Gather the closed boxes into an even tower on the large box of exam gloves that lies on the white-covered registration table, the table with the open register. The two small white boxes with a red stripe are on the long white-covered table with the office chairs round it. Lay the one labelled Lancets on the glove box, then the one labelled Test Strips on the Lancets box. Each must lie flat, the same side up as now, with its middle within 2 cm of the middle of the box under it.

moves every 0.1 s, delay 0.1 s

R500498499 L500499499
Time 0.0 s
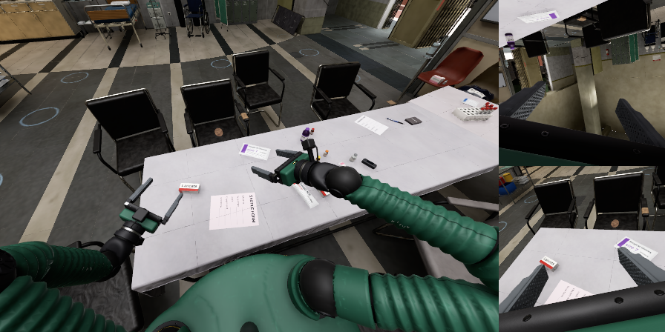C552 R515611348444550566576500565110e605571244 L423631334531507595413462531110e418552252

Le497500497
Le493500492
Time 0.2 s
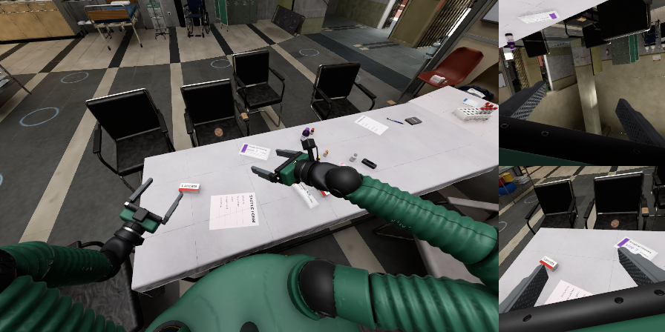C552 R515611348444550566576500565110e605571244 L423632334531507595413462531110e418552252

R500499498 Le490501488
Le488501487
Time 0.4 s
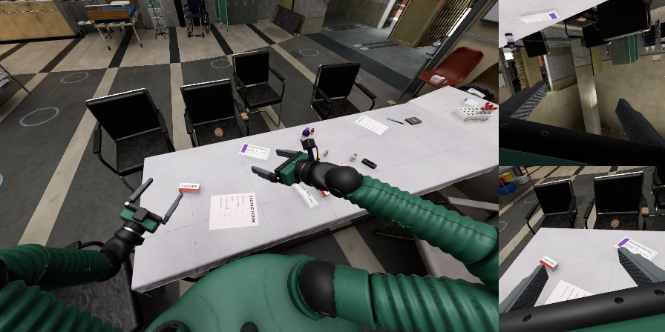C552 R515611348444550566576500565110e605571244 L423631334531507595413462531110e416552250

R502500499500500500460 L500500500499501501462e490501489
R513506501498501499460e512516504 L503505508496503502500e496501497
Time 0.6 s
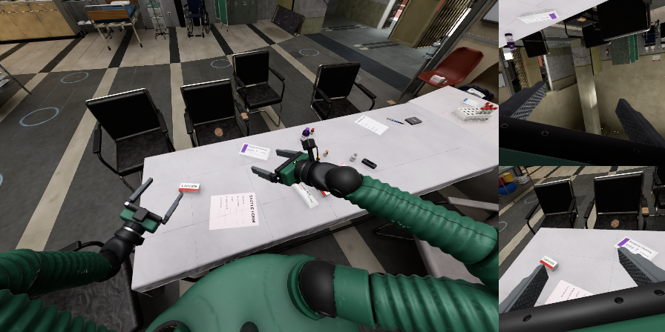C552 R516612348444550566576500565089e605571245 L423632335532509595413462532089e414552248

R526514503496501498468e523535508 L506511518493505504500
R538521506494502497500e525541507 L509518527489508508500
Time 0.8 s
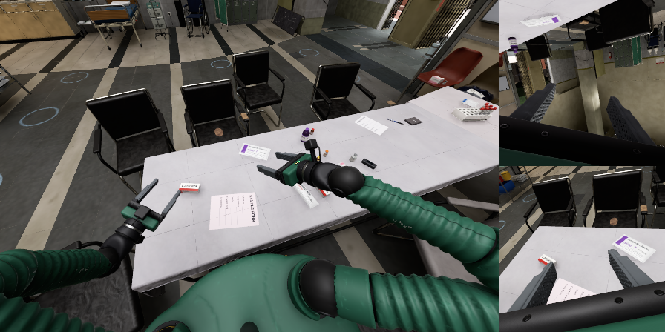C552 R522615349445553564577501564064e610578246 L425635339535515592416461539072e414553249

R545526508493503496500e517534502 L510523531485510511500
R547527508492503495500e510524498 L509526532483511514500
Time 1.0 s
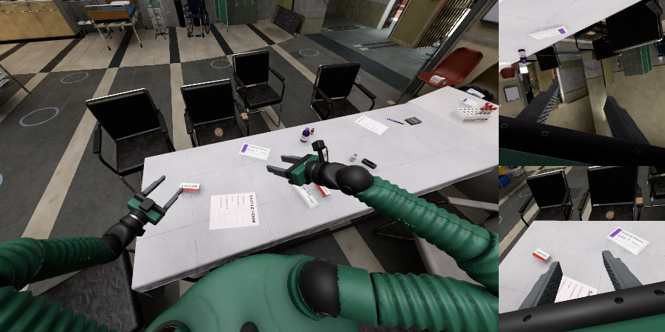C552 R529620350447557563578502563064e614586246 L426640344540525588422459547072e415553251

R547527507491503494500 L507527531482511516500
R547528506490504494500 L505526529482511519500
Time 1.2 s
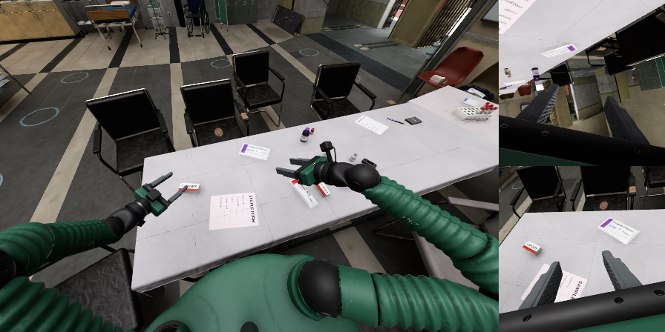C552 R541627352451564559579504561064e616591246 L428647353544544578434457561072e417554255

R547529507490504494500 L503525526483510520500
R547529507491505493500 L501524523484509521500
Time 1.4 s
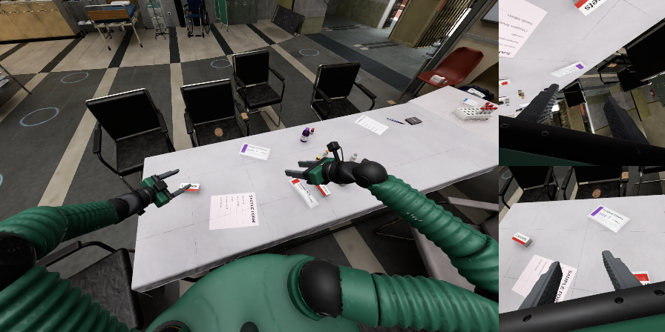C552 R549632353454568557580505559064e617594246 L429651357543556571443456569072e419555260

R547529507491505493500 L500523521484508522500
R547529507490505493500 L499523520484508522500
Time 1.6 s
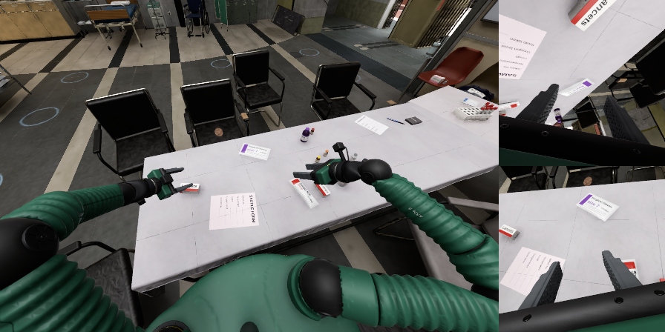C552 R561640355460575552583506556064e617594247 L429658363536573559457457579072e423557265

R546530507490505493500 L498522518485508522500
R545530508491505493500 L497523516485508523500
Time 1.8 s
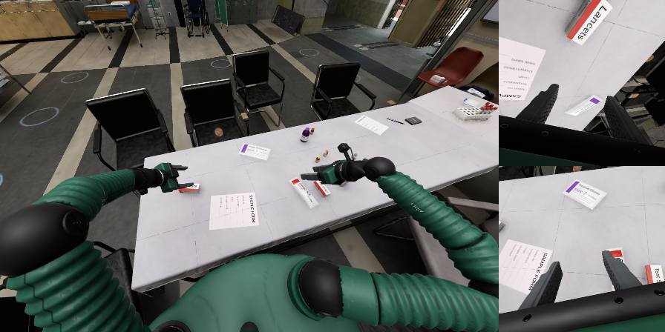C552 R568646356463579549584506553064e617595249 L429662366529581551466459585072e430560272

R545531508491505493500 L496523514484507523500
R543532508491505492500e499493518 L495522513484507523500
